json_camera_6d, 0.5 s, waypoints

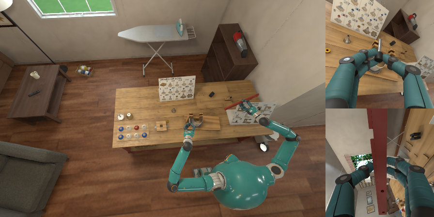R 721 -57 1228, -39 -70 60, 8 62 78, 21, tips 0 -19 145, 12 19 146, -12 19 146. L 239 144 1194, 24 -60 77, 87 -22 -44, 7, tips 0 13 145, 12 -13 146, -12 -10 147. Base. Camera 2351, 1 -42 -91
{"right": {"position": [0.721, -0.057, 1.228], "rotation": [0.915, -0.358, 0.187, 0.084, 0.622, 0.779], "gripper": 0.021, "thumb": [0.000, -0.019, 0.145], "index": [0.012, 0.019, 0.146], "middle": [-0.012, 0.019, 0.146]}, "left": {"position": [0.239, 0.144, 1.194], "rotation": [-0.432, -0.772, -0.467, 0.870, -0.221, -0.440], "gripper": 0.007, "thumb": [0.000, 0.013, 0.145], "index": [0.012, -0.013, 0.146], "middle": [-0.012, -0.010, 0.147]}, "base": [0.000, 0.000, 0.000]}

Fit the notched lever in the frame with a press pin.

{"right": {"position": [0.553, 0.011, 1.263], "rotation": [0.996, -0.066, 0.063, -0.001, 0.684, 0.729], "gripper": 0.006, "thumb": [0.000, 0.005, 0.134], "index": [0.012, -0.002, 0.137], "middle": [-0.012, -0.002, 0.137]}, "left": {"position": [0.239, 0.144, 1.194], "rotation": [-0.432, -0.772, -0.467, 0.870, -0.221, -0.440], "gripper": 0.000, "thumb": [0.000, -0.006, 0.136], "index": [0.012, 0.005, 0.138], "middle": [-0.012, 0.006, 0.140]}, "base": [0.000, 0.000, 0.000]}
